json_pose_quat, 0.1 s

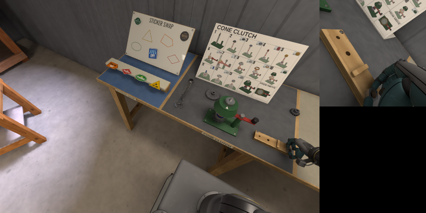R 438 -200 838, 0 -1 -100, 97 25 0, 8, tips 15 24 90, 15 52 91, 5 37 60. Base. Camera 1 193 1459, 48 28 -83, 50 -87 0
{"arm": {"position": [0.438, -0.200, 0.838], "rotation": [0.003, 0.612, 0.791, -0.003], "gripper": 0.008, "thumb": [0.015, 0.024, 0.090], "index": [0.015, 0.052, 0.091], "middle": [0.005, 0.037, 0.060]}, "base": [0.000, 0.000, 0.000]}

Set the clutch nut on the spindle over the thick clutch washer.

{"arm": {"position": [0.438, -0.196, 0.852], "rotation": [0.003, 0.598, 0.801, -0.002], "gripper": 0.000, "thumb": [0.015, 0.030, 0.089], "index": [0.016, 0.046, 0.089], "middle": [0.005, 0.037, 0.057]}}
